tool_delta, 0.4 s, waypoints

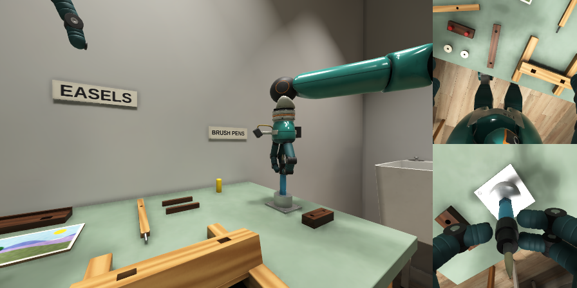R 188 87 440, 0 100 1, 8 -1 100, 21, tips 0 -19 129, 12 18 131, -12 18 130. L -239 -144 157, 0 100 0, 69 0 73, 126, tips 0 75 145, 12 -74 147, -12 -74 147. Base. Camera 182, 0 1 100, 100 0 0

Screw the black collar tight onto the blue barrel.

R500500500500500397501i500500500m500500500 L500500500 B499500500
